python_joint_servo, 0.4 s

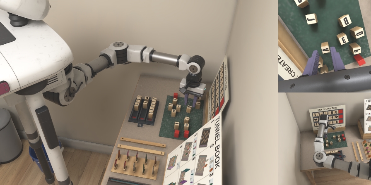R joints -20 87 86 86 93 93 -91, 770 -223 61, 0 0 -100, -43 90 0, 29. Torso joints 621. Base. Camera -41 -838 966, 48 59 -65, 78 -63 0
arm.servo_j([-0.352, 1.520, 1.506, 1.501, 1.626, 1.627, -1.589])
arm.gripper.move(0.029)
torso.move(0.621)
base.move(0.000, 0.000, 0.000)

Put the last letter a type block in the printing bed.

arm.servo_j([-0.358, 1.488, 1.539, 1.506, 1.655, 1.593, -1.586])
